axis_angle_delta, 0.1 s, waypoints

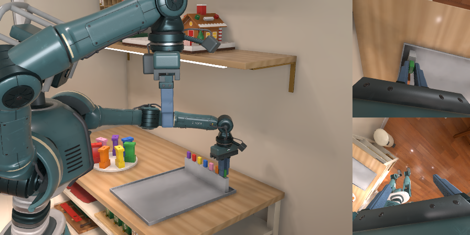R 388 -283 540, 0 0 -100, 0 -100 0, 110. L 600 407 87, 1 1 -100, -82 -57 -1, 15. Base. Camera 402 -987 737, 0 96 -28, 100 -1 -1

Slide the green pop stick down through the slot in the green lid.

right position: 0.0 0.0 -0.1
left position: 0.0 0.0 -0.1; rotation: -0.57 0.58 -0.58 0.8; gripper: 0.0
base: 0.0 0.0 0.0
